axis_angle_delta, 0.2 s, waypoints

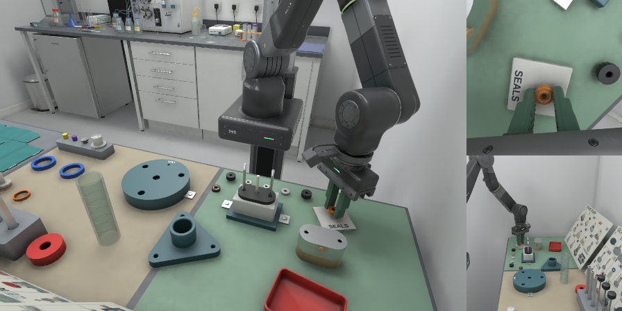R 467 270 878, 0 -1 -100, -76 -65 1, 20. Base. Camera 940 200 1279, -80 -27 -54, -34 94 2

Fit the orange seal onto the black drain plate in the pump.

position: 0.4 -1.5 3.7; rotation: 0.87 -0.48 0.07 0.3; gripper: 1.5
base: 0.0 0.0 0.0
